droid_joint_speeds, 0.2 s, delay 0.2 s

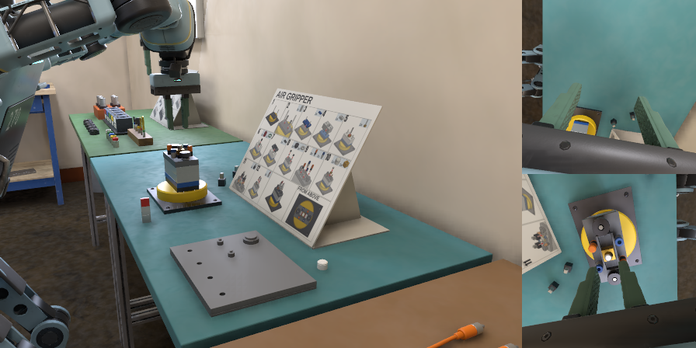R joints 134 7 -105 92 110 -77 160, 452 30 195, 0 1 -100, -99 -17 -1, 25. L joints 127 65 -77 106 -77 112 -36, 441 362 304, 0 0 -100, 99 17 0, 68. Torso joints 433. Base. Camera 359 -1083 381, 25 93 -28, 96 -27 -1

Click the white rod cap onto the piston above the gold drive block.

[0.02, 0.06, 0.00, 0.08, -0.01, 0.02, 0.02, 0.77, 0.02, -0.02, 0.01, 0.04, 0.02, 0.02, 0.07, 0.38, 0.000, 0.061, 0.111, 0.02]
